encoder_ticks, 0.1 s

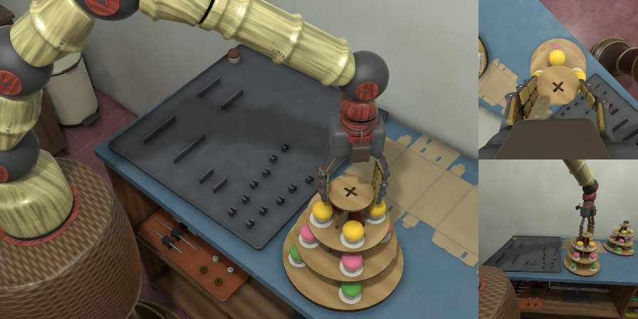R joints 48 26 17 79 -4 57 90, 458 -502 1045, -4 -4 -100, -70 71 0, 88. Torso joints 249. Base. Camera -144 -846 1899, 45 50 -74, 68 -73 -7
2596,2348,2245,2948,2000,2695,3068,88,249,0,0,2048

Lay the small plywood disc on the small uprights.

2619,2352,2247,2948,2064,2691,3010,80,248,0,0,2048
